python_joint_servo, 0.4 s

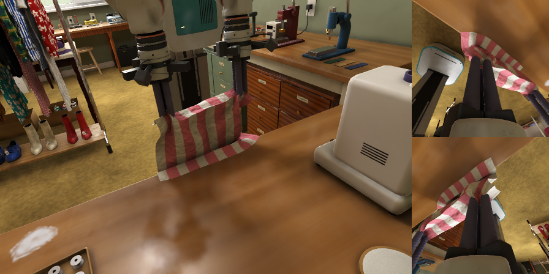R joints 145 32 14 104 -31 -59 30, 599 -320 931, 4 0 -100, 21 -98 1, 9. L joints 130 -6 44 88 -27 -57 125, 601 -104 931, 13 -5 -99, 74 -66 13, 9. Torso joints 698. Camera 1148 -458 1202, -78 33 -54, 45 89 -10
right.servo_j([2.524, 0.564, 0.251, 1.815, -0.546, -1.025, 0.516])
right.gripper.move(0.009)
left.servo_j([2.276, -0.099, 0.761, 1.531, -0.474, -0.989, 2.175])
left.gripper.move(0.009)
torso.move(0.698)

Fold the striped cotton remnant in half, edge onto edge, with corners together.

right.servo_j([2.291, 0.499, 0.345, 1.521, -0.535, -0.982, 0.431])
right.gripper.move(0.005)
left.servo_j([2.134, -0.136, 0.683, 1.316, -0.595, -0.863, 2.079])
left.gripper.move(0.006)
